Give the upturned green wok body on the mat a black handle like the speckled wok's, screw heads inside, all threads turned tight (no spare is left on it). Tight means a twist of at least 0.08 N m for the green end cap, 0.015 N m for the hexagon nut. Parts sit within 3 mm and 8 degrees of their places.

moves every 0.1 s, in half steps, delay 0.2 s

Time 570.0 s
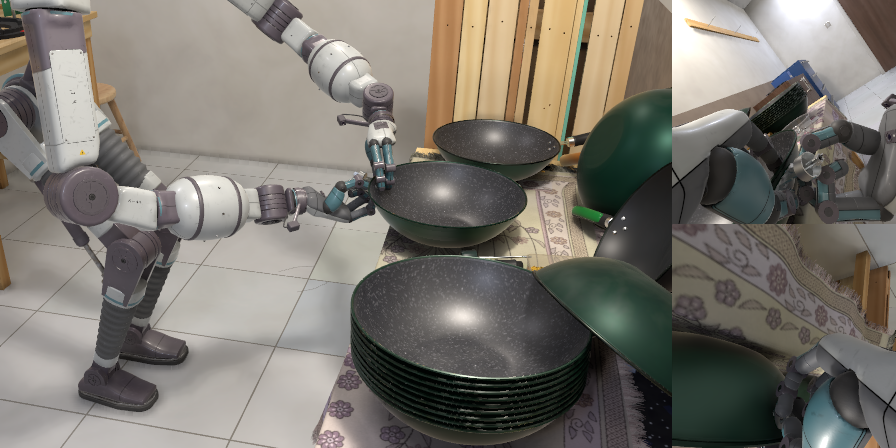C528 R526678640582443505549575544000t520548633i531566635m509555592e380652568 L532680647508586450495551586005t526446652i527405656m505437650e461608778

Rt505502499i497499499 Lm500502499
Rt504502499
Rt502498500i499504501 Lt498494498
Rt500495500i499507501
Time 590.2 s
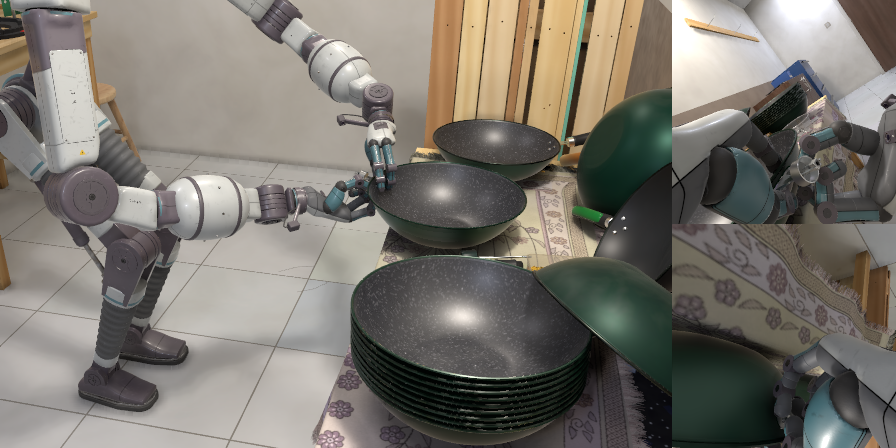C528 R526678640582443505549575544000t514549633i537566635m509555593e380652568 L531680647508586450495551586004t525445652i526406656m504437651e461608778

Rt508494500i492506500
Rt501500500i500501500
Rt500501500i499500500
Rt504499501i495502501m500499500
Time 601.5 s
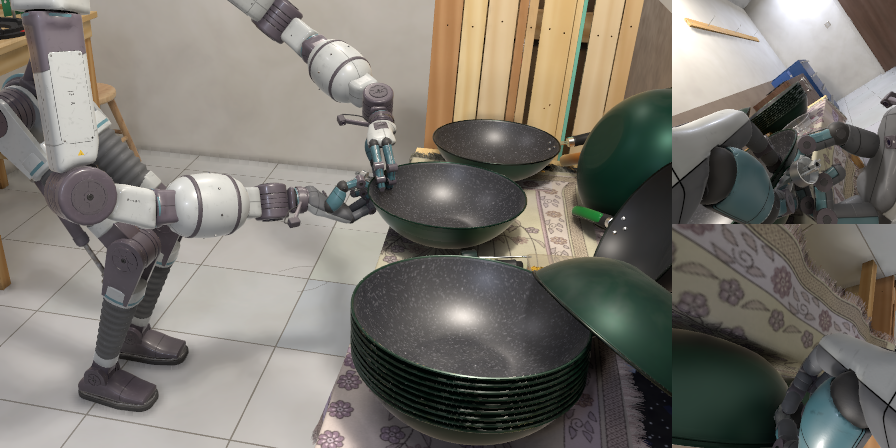C528 R527679640583445507549578538000t524544634i527572635m509554593e378654572 L532680647508586450495551586003t525445653i526406656m503437651e461608778

R492488500e480504512
R499494504e487506517
R502496508e496504513
R502496508t500499500i500499500e502502508
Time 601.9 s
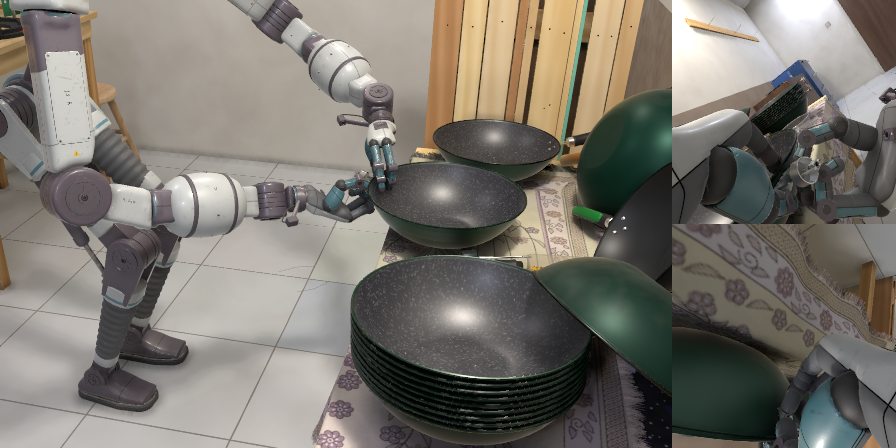C528 R526677640583445507549579538000t525545633i527573635m509554593e374654574 L531680647508586450495551586003t525445653i526406656m503437651e461608778

R504502507e507500505
R507510507e515500503
R506510501e512498498
R503508495e507498495
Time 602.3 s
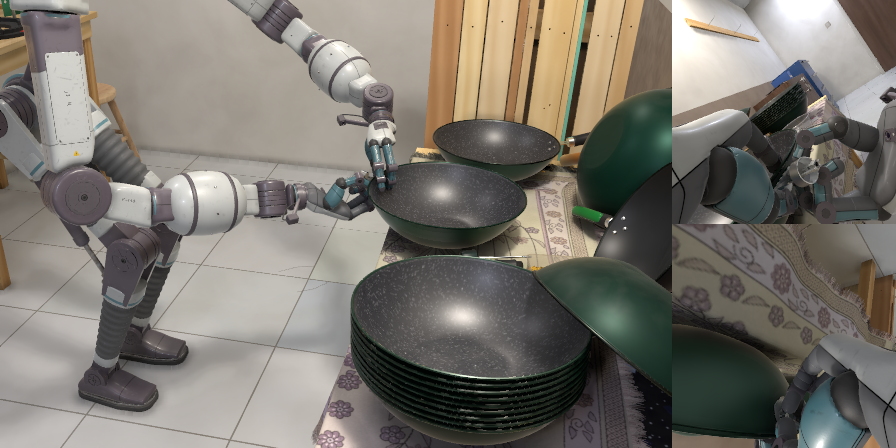C528 R527677641583445507549578538000t524544633i527572635m509554593e376654575 L531680647508586450495551586003t525445653i526406656m503437651e461608778

R501506494t500501500e503498493
R498504492e501498494
R494496491e493500493
R492488491e485500495
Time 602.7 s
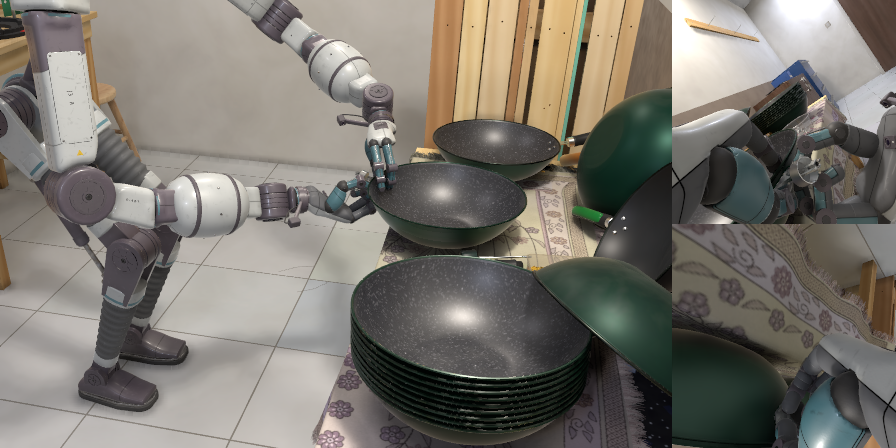C528 R527679640583445507549578538000t524543634i527572635m509554593e377654574 L531680647508586450495551586003t525445653i526406656m503437651e461608778

R494488499e488502502
R499492506e495502507
R502494508e500502508
R502496508e502502508
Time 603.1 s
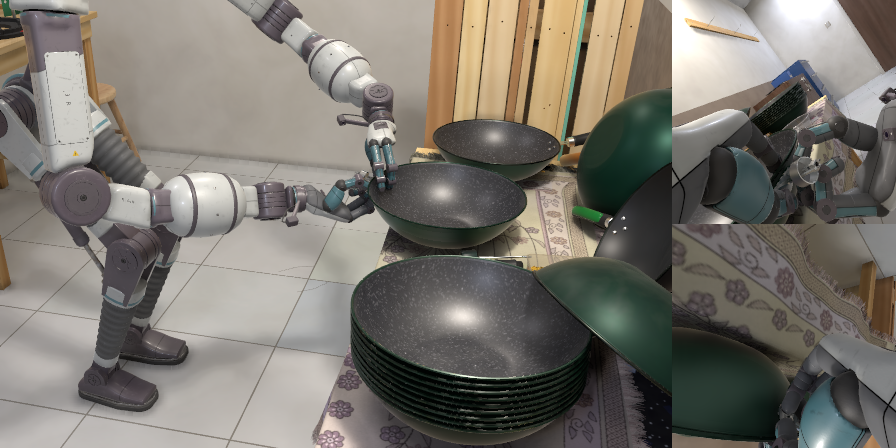C528 R526677640583445507549579538000t524544633i527573635m509554593e374654574 L531680647508586450495551586003t525445653i526406656m503437651e461608778

R505504507e507502505
R507510507e515500503
R506510501e512498498
R501506496e505498495
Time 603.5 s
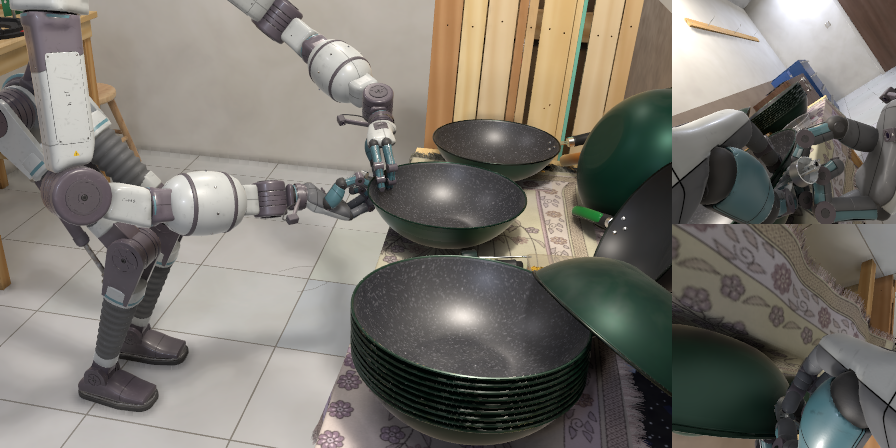C528 R527677641583445507549578538000t524544633i527572635m509554593e376654575 L531680647508586450495551586003t525445653i526406656m503437651e461608778

R501506494e503498493
R500504492e503498493
R496496491e493498493
R492488491e485500495
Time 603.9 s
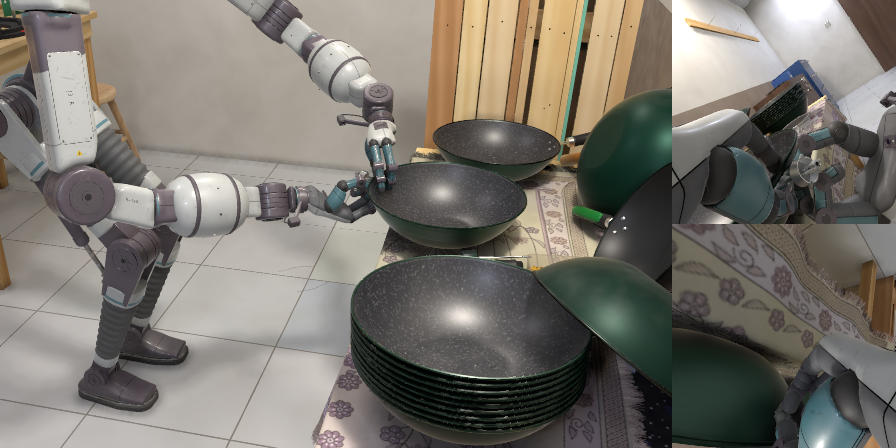C528 R527679640583445507549578538000t524543633i527572635m509554593e377654573 L531680647508586450495551586003t525445653i526406656m503437651e461608778

R494488499e488502500
R499492504e495502507
R502494508e500502508
R502496510e502502508
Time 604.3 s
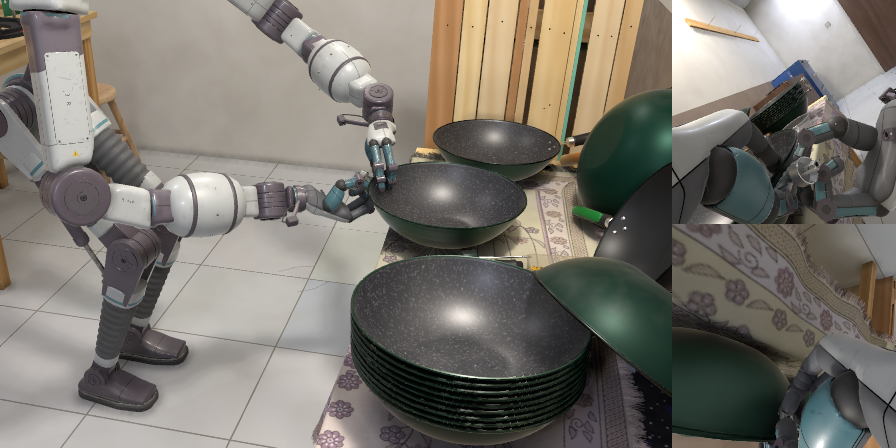C528 R526677640583445507549579538000t524544633i527573635m509554593e374654574 L531680647508586450495551586003t525445653i526406656m503437651e461608778

R505502507e507502507
R507510507e515500503
R506510501i500500501e512498498
R503508495e507498495
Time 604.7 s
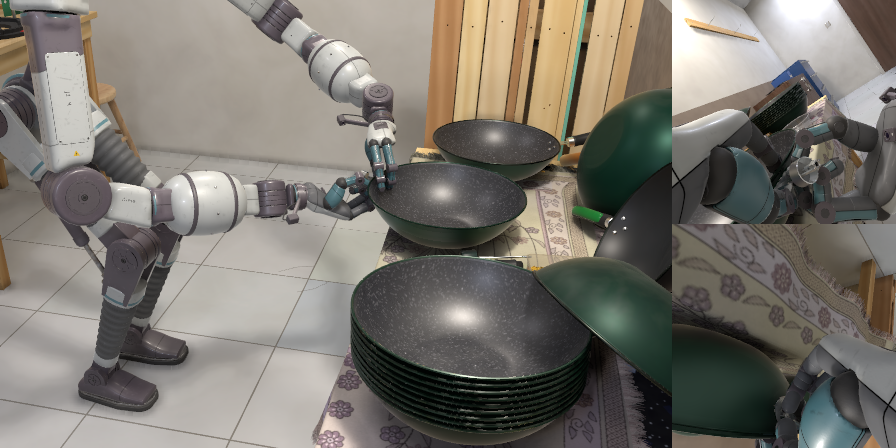C528 R527677641583445507549578538000t524544633i527572635m509554593e376654575 L531680647508586450495551586003t525445653i526406656m503437651e461608778

R501506494e503498493
R500504492e502498491
R496496491e493498493
R492488491e485500497
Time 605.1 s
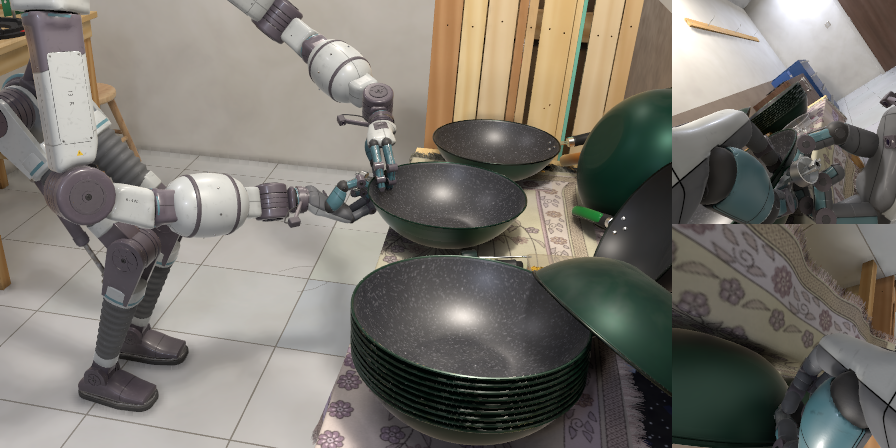C528 R527679640583445507549578538000t524543633i527572636m509554593e377654573 L532680647508586450495551586003t525445653i526406656m503437651e461608778

R493486495i500499499e488500500
R499492504e495502505
R504494507e500502508
R504496507e502502508 Lt498496498
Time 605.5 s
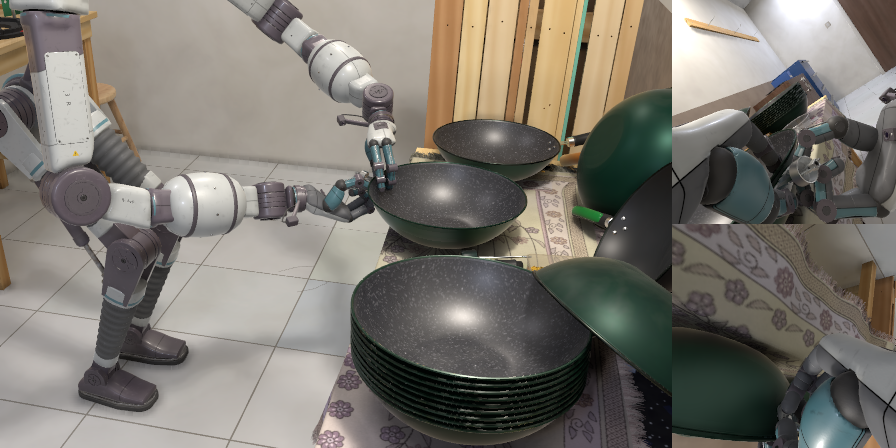C528 R526677639583445507549579538000t524544633i527573636m509554593e374654574 L531680647508586450495551586003t525445653i526406656m503437651e461608778

R505502507e507500505
R507510507e515500503
R507510503e512500498
R504506497e507498495
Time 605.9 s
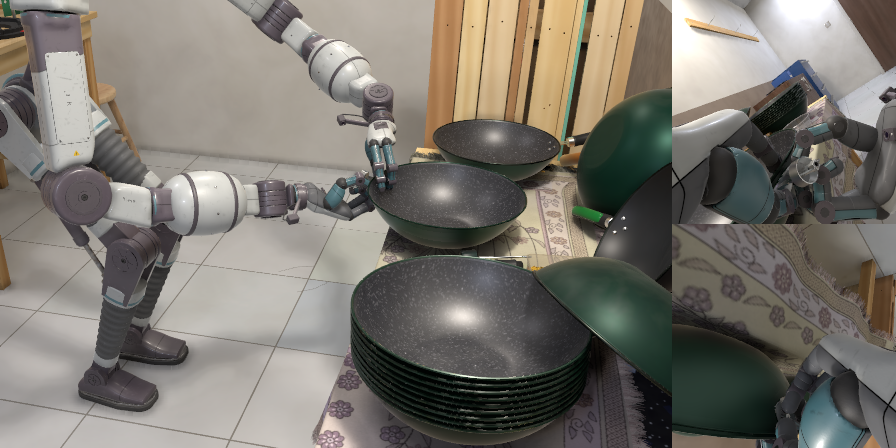C528 R527677641583445507549578538000t524544633i527572635m509554593e376654575 L532680647508586450495551586003t524445652i526406656m503437651e461608778

R500506492e503498493
R500504492e500498492
R496496491e493500493
R492488491e485500495
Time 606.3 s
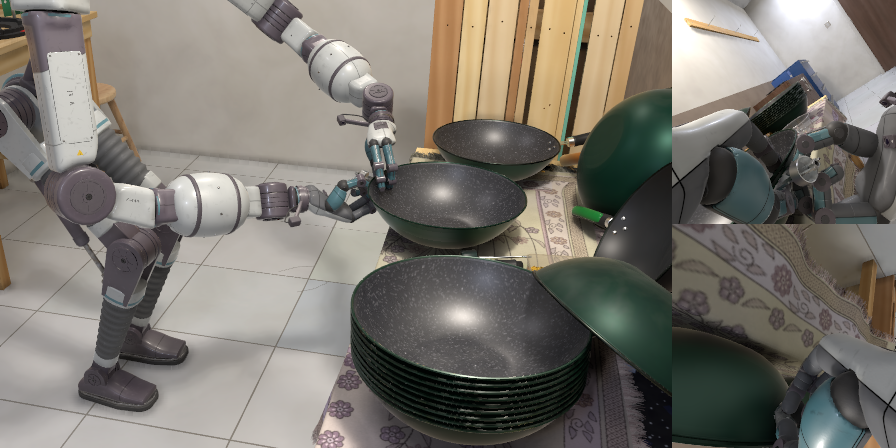C528 R528679640583445507549578538000t524543633i527572635m509554593e377654574 L532680647508586450495551586003t524445652i526406656m503437651e461608778

R493488497e488500500
R499492504e497500505
Re501500504
hold
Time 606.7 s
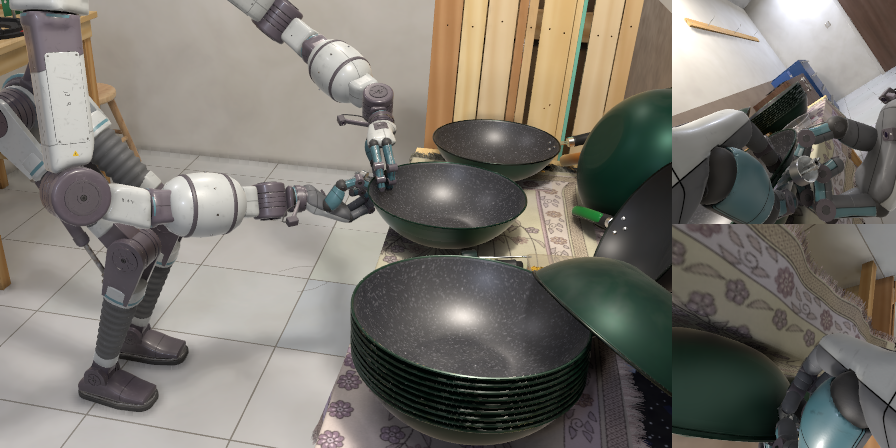C528 R526677639583445507549579538000t524544633i527573635m509554593e375654574 L531680647508586450495551586003t525445652i526406656m503437651e461608778

hold
R498500502
R497500505
R497500507i500499500
